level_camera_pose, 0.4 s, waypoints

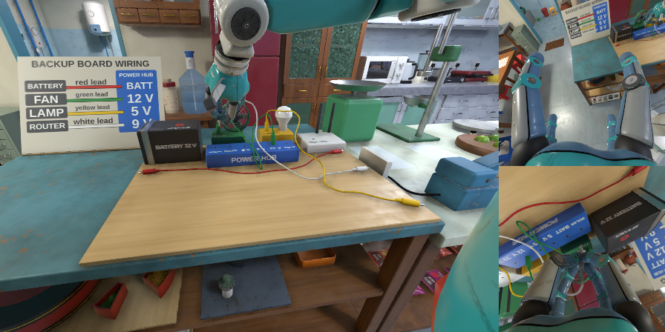R -62 120 475, -23 82 52, -44 -56 70, 7, tips 0 -8 123, 7 0 124, 0 13 122, -13 0 122. L -448 -159 -156, -15 50 85, 82 -42 39, 126, tips 0 73 123, 73 0 123, 0 -73 123, -73 0 123. Base. Head -44 28. Camera 270, 0 47 88, 100 0 0
R484530369477582552456444570007t500500500i500500500m500500500r500500500 L388460211485550585582458539126t500500500i500500500m500500500r500500500 B500500500 E500500

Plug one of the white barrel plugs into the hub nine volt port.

R498533376468569565431436534000t500501500i487500493m500467470r534500471 E501500
